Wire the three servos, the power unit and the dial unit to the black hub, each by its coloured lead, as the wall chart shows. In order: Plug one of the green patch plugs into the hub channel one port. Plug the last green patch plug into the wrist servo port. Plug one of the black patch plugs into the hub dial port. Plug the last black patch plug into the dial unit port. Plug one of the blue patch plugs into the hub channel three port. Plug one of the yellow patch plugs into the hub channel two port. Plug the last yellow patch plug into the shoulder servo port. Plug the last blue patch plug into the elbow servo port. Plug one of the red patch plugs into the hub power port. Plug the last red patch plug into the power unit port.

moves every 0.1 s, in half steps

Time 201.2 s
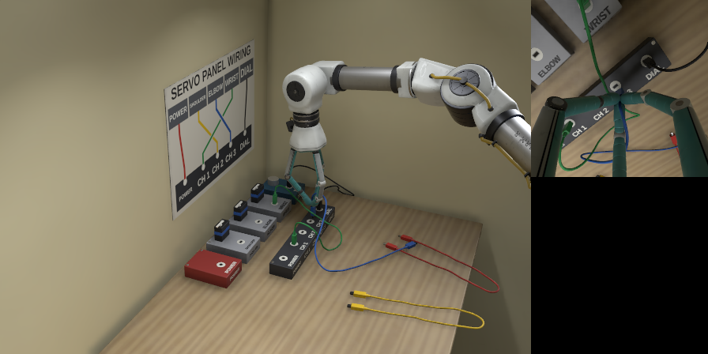C527 R528682578511599499599489495001t500494699i505505699m494504699e599598534

R492512493500466500500
R495508494500474500500
hold
hold
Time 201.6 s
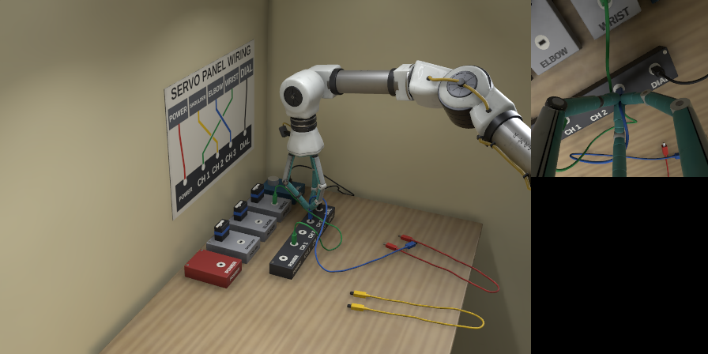C527 R526684578511599501599489510001t500494699i505505699m494504699e598599534

hold
hold
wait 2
R503498498
hold
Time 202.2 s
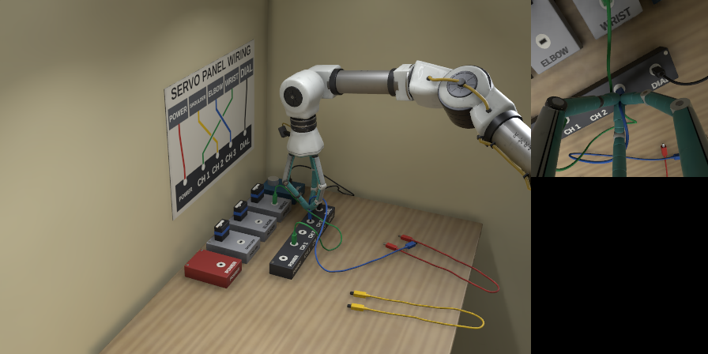C527 R526684578511599501599489512001t500494699i505505699m494503699e598599534

hold
R502498496501508502500
R501496494501514502500
R501496494500514500500
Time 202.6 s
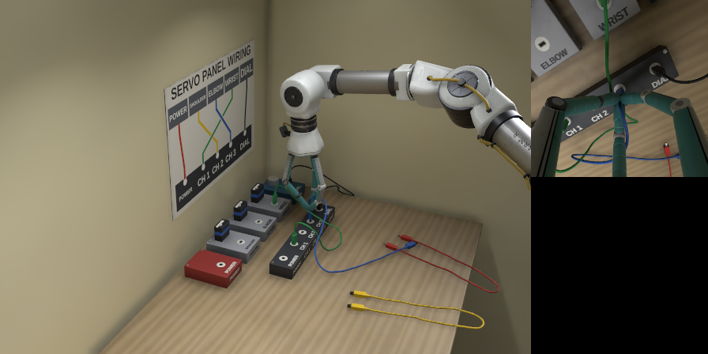C527 R526684578510599501599490508001t500494699i505505699m494503699e598599534

R502496496500510500500
hold
hold
hold
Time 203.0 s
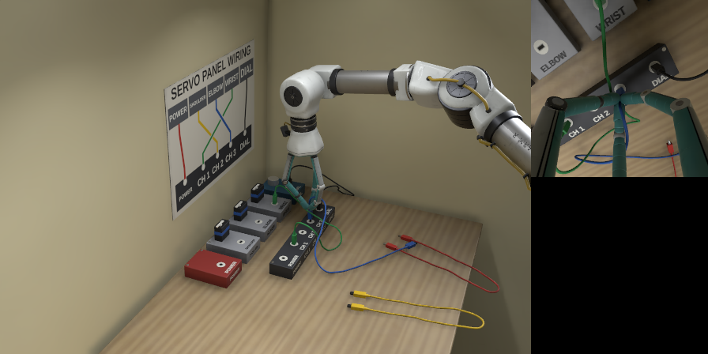C527 R526684578510599500599490504001t500494699i505505699m494503699e598599534

R505502494
R506506491
R508508494
R508508501t500503498i495494498m506497498
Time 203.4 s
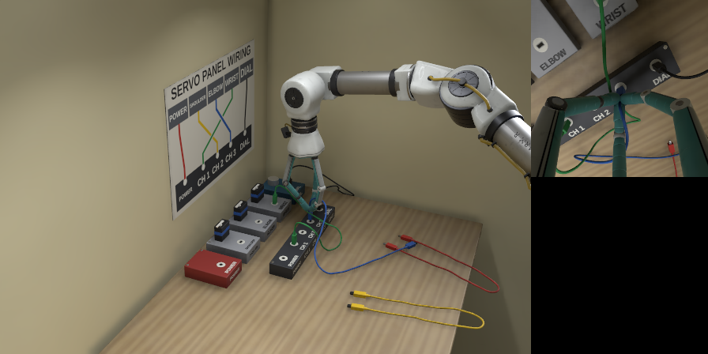C527 R526685577510599500599490504001t500494699i505505699m494504699e599598534

R508512504t500505498i493491497m509495497
R506518505t500507497i493490496m511495496
R507524502t500510497i492489496m512496496e493528508
R506528501t500512496m513496495
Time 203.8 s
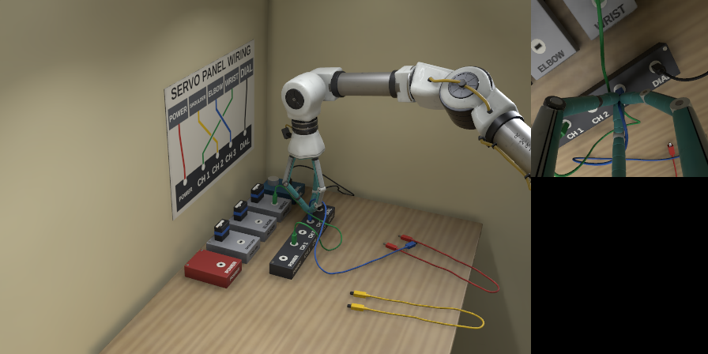C527 R527686578510600500599490504001t500493699i506504698m494503699e598599534

R506526501i492488496m513497495
hold
Rt500503499i496496499m505498499
Rt500505499i494494498m508497498
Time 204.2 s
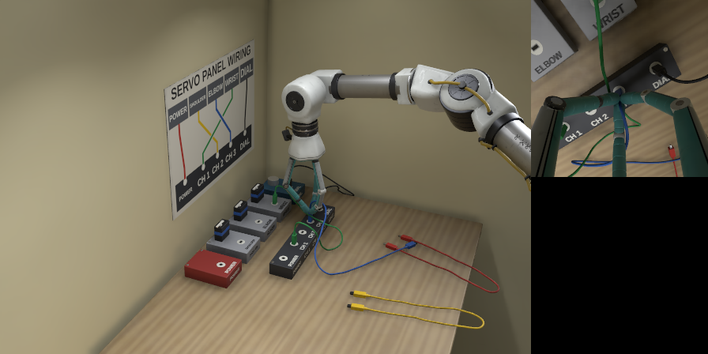C527 R527687578510600501599490504001t500494699i506505699m494504698e599601535

Rt500507499i492492497m509496498
Rt500508499i493491497
R504512499t500509498i493490497
R504506499t500509497i493488496m510495497
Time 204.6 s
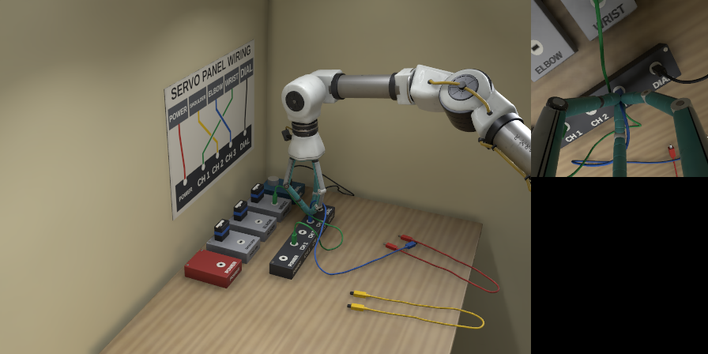C527 R527687578510600500599490504001t500495700i506505699m494504699e598601535

R503502498
R503496498
R503494498
Rt500502499i495495498m505497498
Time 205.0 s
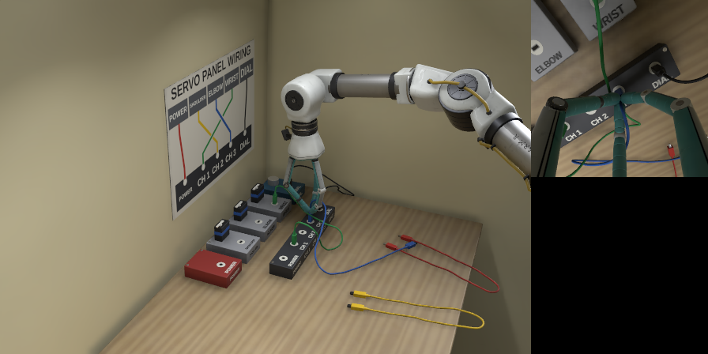C527 R527687578510599500599490504001t500495700i506505699m494504699e599601535

Rt500503498i492492497m508495497
Rt500504497i491490496m510493495
Rt500506497i491490495m512493495
Rt500510496i490490495m512495495
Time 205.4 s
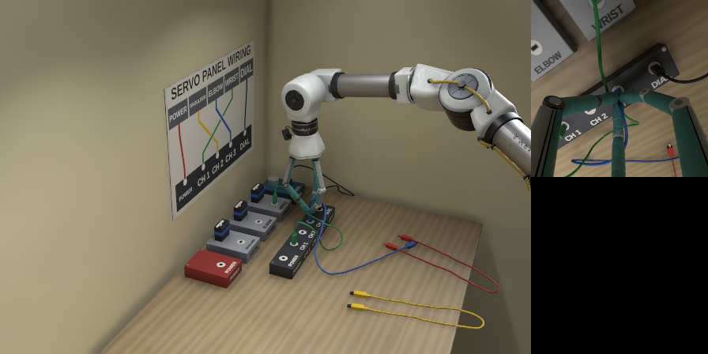C527 R527687578510599500599490504001t500492699i506503699m494502699e599600535

Rt500496499i502497498m497503499
Ri506500499m496504499
Rt500496499m496504499
Rt500494499i507505501m493504500
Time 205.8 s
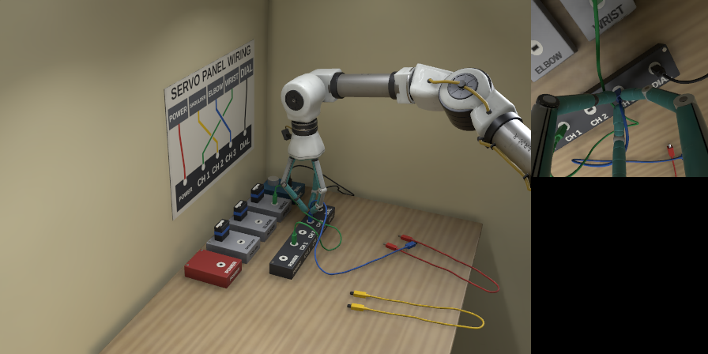C527 R527687578510599500599490504011t500488698i512503698m490505697e599600535

Rt500492500i503505501m495503501
Rt500490502m497502502
Rt500489502i499502501m500501502
Rt500490501m501500501
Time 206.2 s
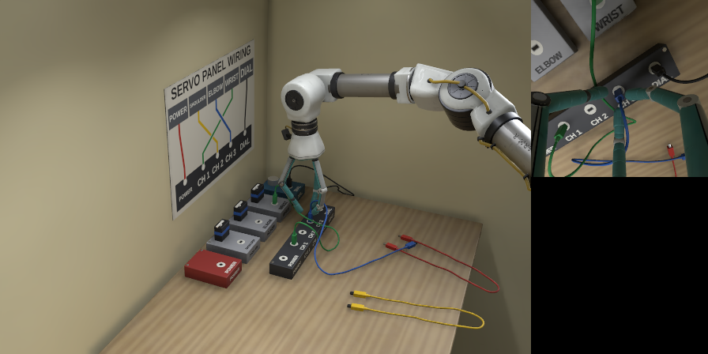C527 R527687578510599500599490504025t500475699i513507699m486508700e599600535

Rt500491500
Rt500491500
Rt500494500
hold
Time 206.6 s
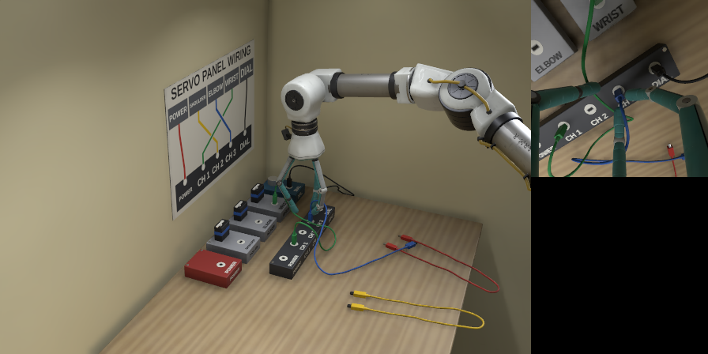C527 R527687578510599500599490504031t500465699i513508699m486508700e599600535

hold
R504462495
R506428495
R508396494
R510392493
